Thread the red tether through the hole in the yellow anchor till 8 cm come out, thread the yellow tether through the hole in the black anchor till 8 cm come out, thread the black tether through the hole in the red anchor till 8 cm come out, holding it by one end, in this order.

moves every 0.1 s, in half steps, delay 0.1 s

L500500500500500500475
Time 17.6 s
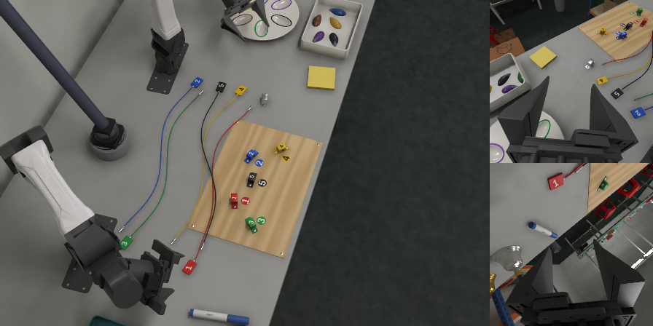C558 R460801364574566513531449581075 L506800534548556432414514451075

L500500498502502500500
L498502494506504500460
L495506482518508497475
L492512466532516496485
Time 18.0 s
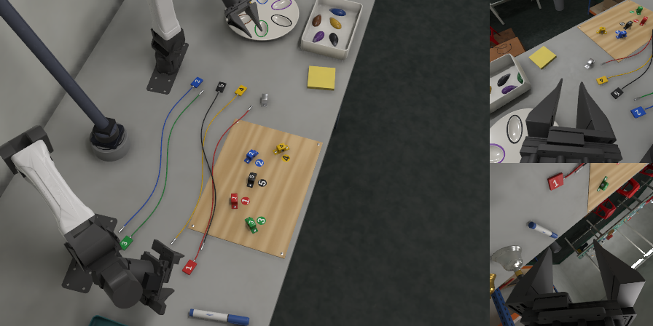C558 R460801364574566513531449581075 L505801533547557433413515452025

L487516457544522495500
L485520451552526495500
L485522447556528495500
L485522445558528492500
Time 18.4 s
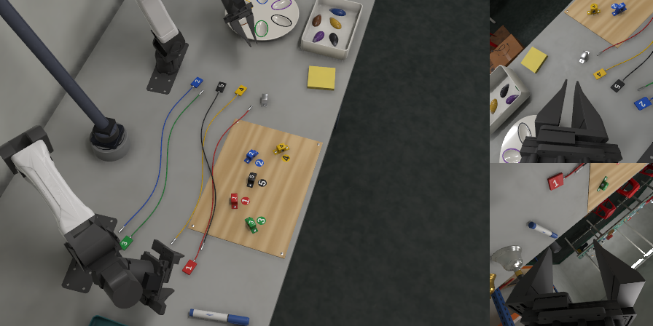C558 R460801364574566513531449581075 L503804525539574445408529473016

L486522443556526493500
L486520443556526493500
L486520441556526493500
L484520441558526492500
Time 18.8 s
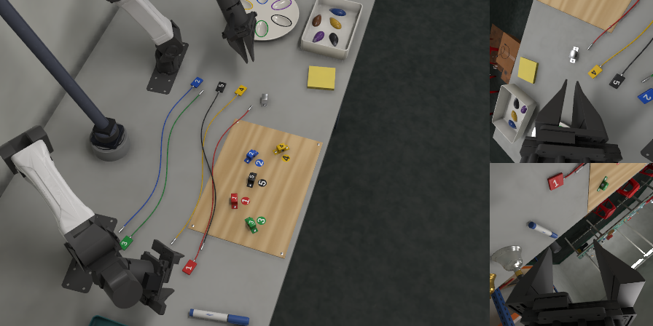C558 R460801364574566513531449581075 L500808514534588468407537503016

L486518441558526490500
L488516441556526491500
L488518441556528491500
L486518441556528493500
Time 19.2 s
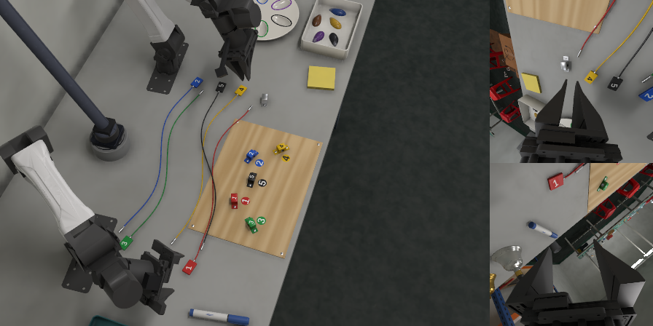C558 R460801364574566513531449581075 L497811503534594495412534533016

L486520441556526493500
L482520439558526494500
L484522443556526495500
L489526453552526495500
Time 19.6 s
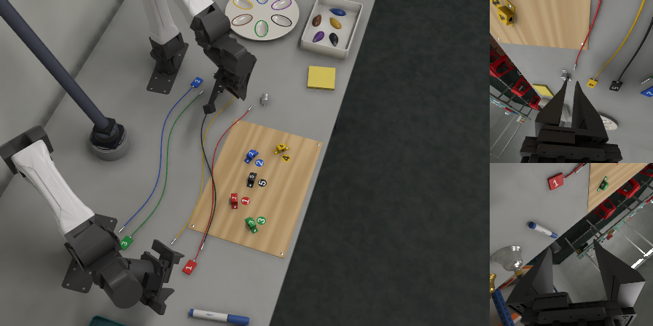C558 R460801364574566513531449581075 L494815492540589522422520559016

L494532468546522493500
L501536484538518494500
L504534494528514496500
L504526500518508499500
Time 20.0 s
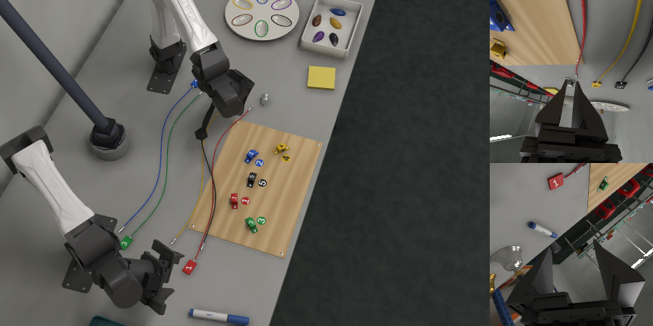C558 R460801364574566513531449581075 L494821486547579539432504573016

hold
L502506500
hold
hold
L504506504
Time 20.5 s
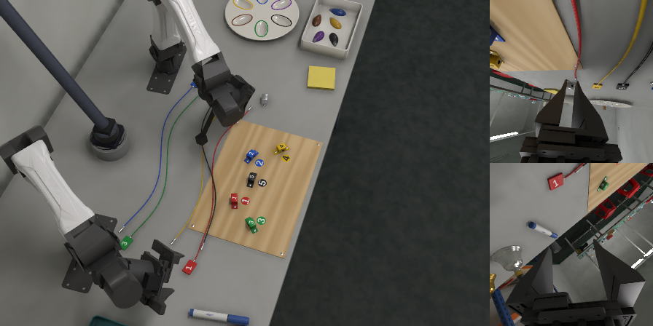C558 R460801364574566513531449581075 L494823487547577543433500575016

L506510508502498500500
L507516514502496500500
L509522517504494502500
L507524516
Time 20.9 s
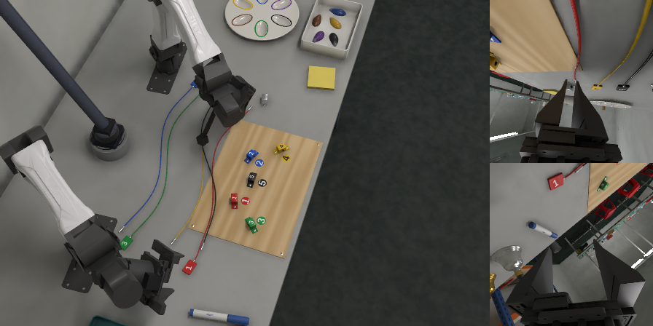C558 R460801364574566513531449581075 L494825488547577544432499574016

L504522508
L502516504
L502512502500500500500
hold
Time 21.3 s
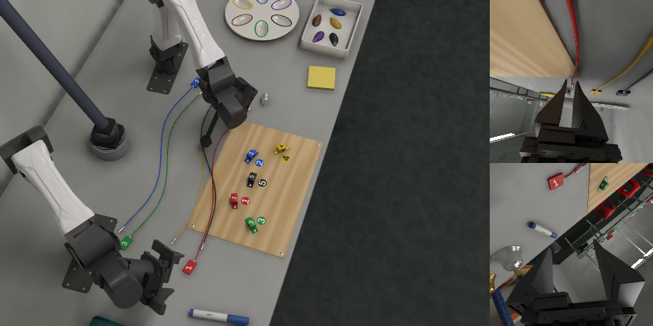C558 R460801364574566513531449581075 L495829490545577545431498572016

L502504500
hold
L500502500500500500484
hold
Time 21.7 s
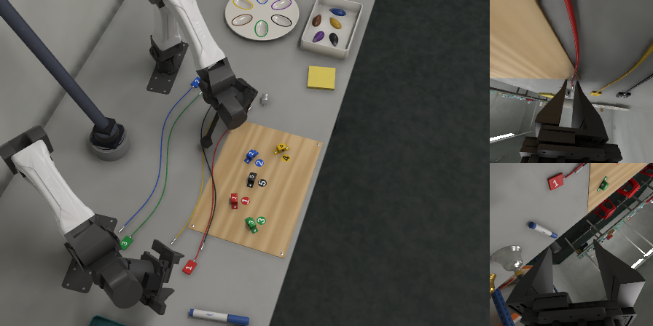C558 R460801364574566513531449581075 L495830490545577545431498572016

hold
hold
hold
hold
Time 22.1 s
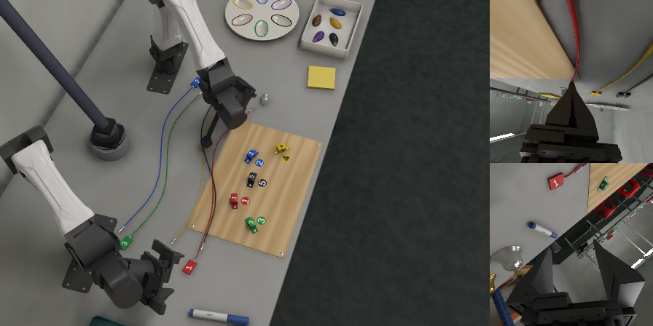C558 R460801364574566513531449581075 L495830490545577546431498572000

L502498500500504500500
L502494500500510500500
L504482498500522500500
L508470498500536500500
L512462495500546498500
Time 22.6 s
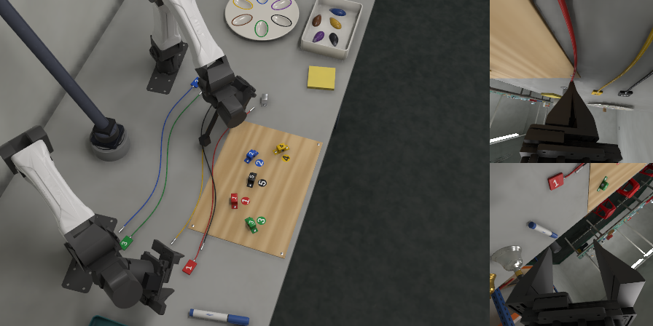C558 R460801364574566513531449581075 L495829490547577543435498576000

L512458495500552498500
L514458493500554498500
L513462491500556500500
L515468489500556500500
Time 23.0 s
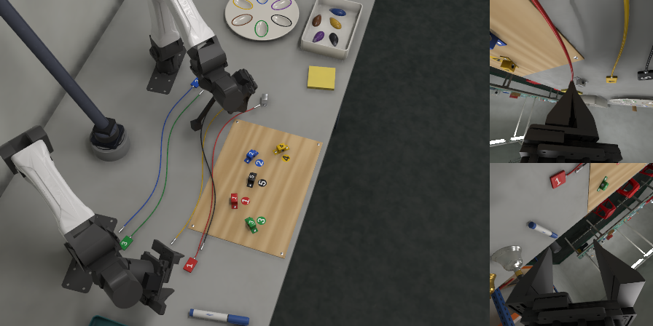C558 R460801364574566513531449581075 L497821488558577525462499593000

L515474489500556500500
L517480489500556498500
L519482487500556498500
L521484487500556498500
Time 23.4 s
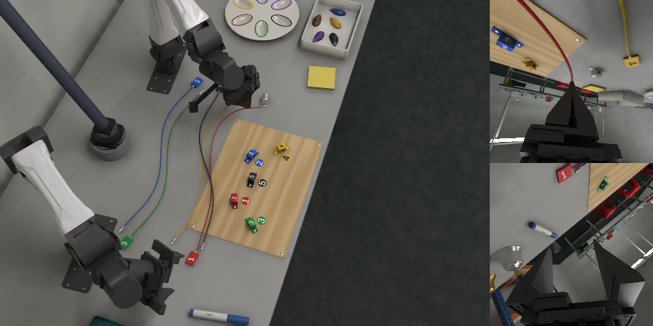C558 R460801364574566513531449581075 L500817486563577503496499600000

L521484487500556500500
L519490487500556500500
L519496487498556498500
L521502487498556498500
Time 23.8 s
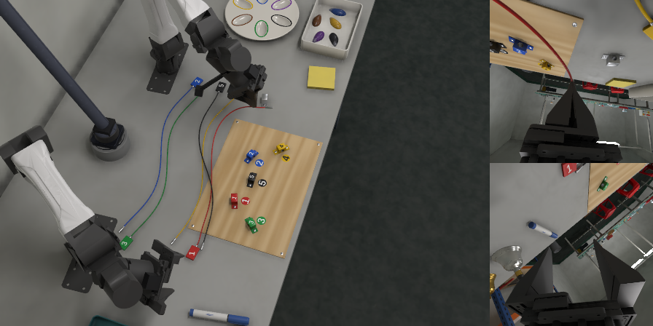C558 R460801364574566513531449581075 L504814484560578481531499595000

L521502487498556498500
L521506487498556498500
L521508487498556498500
L521510485498556498500
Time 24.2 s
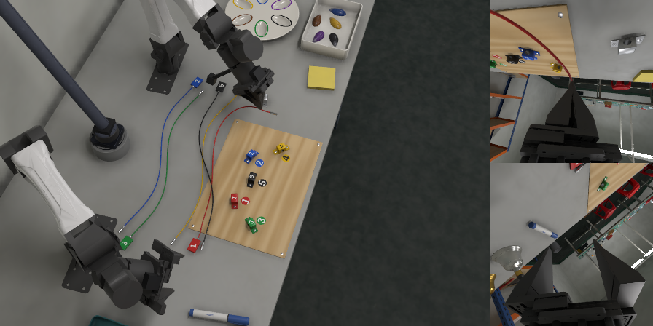C558 R460801364574566513531449581075 L507815482550577460562500578000

L519512485498554498500
L517518487498552498500
L513522489498548498500
L510520493500534500500
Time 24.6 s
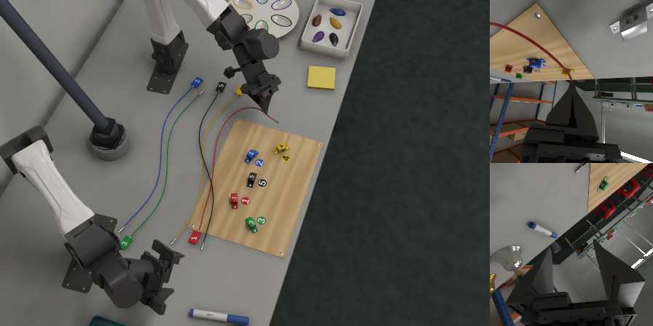C558 R460801364574566513531449581075 L510818480533577445585501553000

L506514496500522500500
L504508498
hold
hold
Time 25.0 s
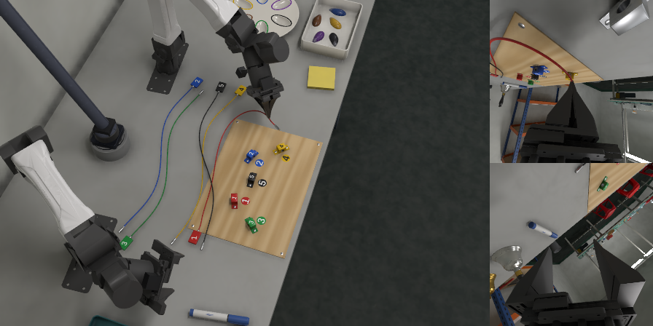C558 R460801364574566513531449581075 L512820479524576440592501538000

hold
hold
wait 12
L500508496500506500500
L502520494500510500500
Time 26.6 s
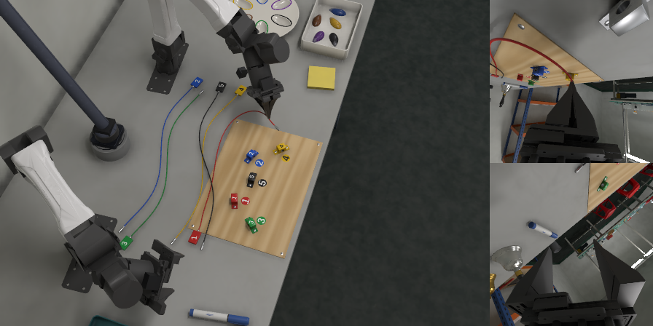C558 R460801364574566513531449581075 L512821479524576440592501538000

L503532490500516500500
L503540488500518498500
L503536484500516498500
L505524482500510498500
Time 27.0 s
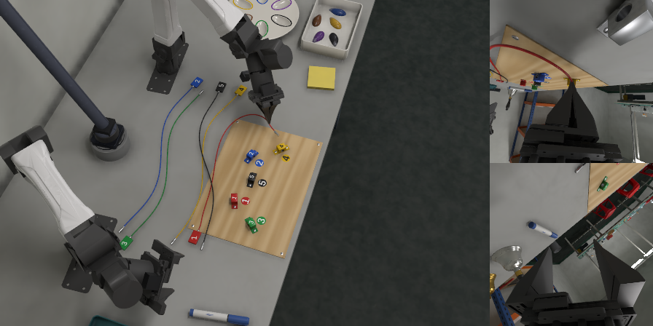C558 R460801364574566513531449581075 L512826477519577439595501531000

L507512484
L507504486498504500500
hold
hold
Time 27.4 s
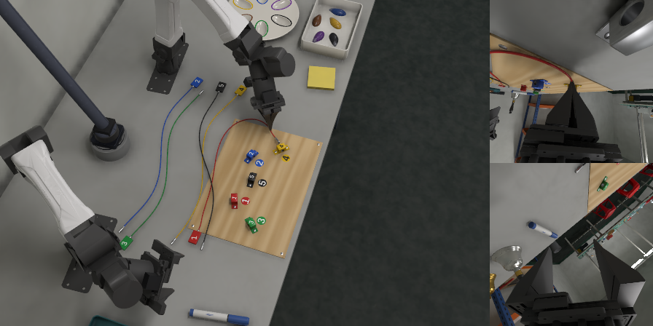C558 R460801364574566513531449581075 L513829475516577438596501527000

L502500498500502498500
hold
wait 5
L502500492
L501500486
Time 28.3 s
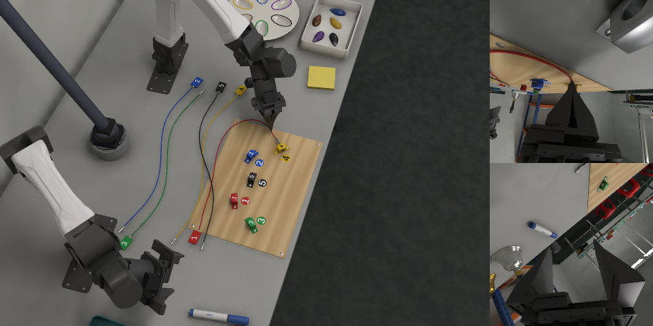C558 R460801364574566513531449581075 L513829474516577438596501526000

L503500484
L507500488
L507500490
L509500487
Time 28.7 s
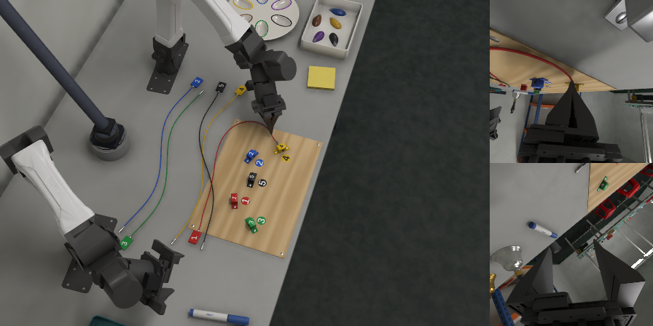C558 R460801364574566513531449581075 L513829472516577438597501525000

hold
hold
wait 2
L506500492
L509500483
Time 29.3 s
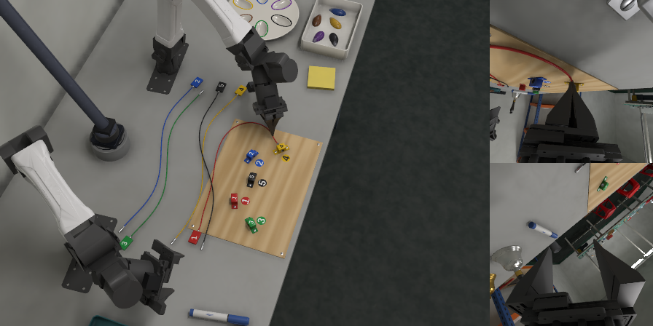C558 R460801364574566513531449581075 L514829471516577438597501525000

L515500475
L518500471
L518502471
L515502477500498500540
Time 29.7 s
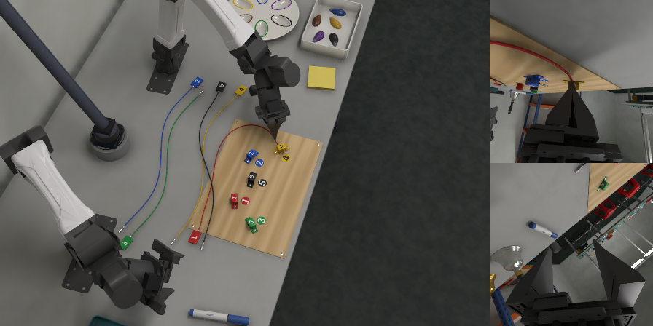C558 R460801364574566513531449581075 L516829467516577438597501525000

L509500485500498500540
L506500494500500498540
L508500496500500496520
hold
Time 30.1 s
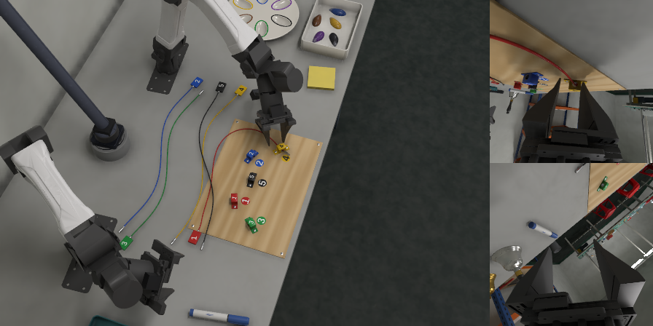C558 R460801364574566513531449581075 L516829464514577438597503526044

hold
hold
hold
L510494493502494500500
L513488487504488502500
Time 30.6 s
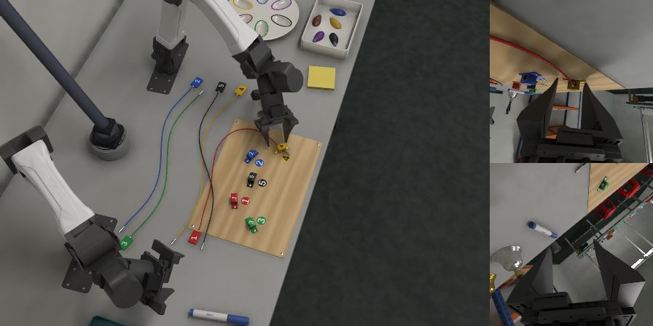C558 R460801364574566513531449581075 L517829464515577438597502526045

L519488475508480504500
L522492463512476507496
L524504460512478507500
L522514465510484505500
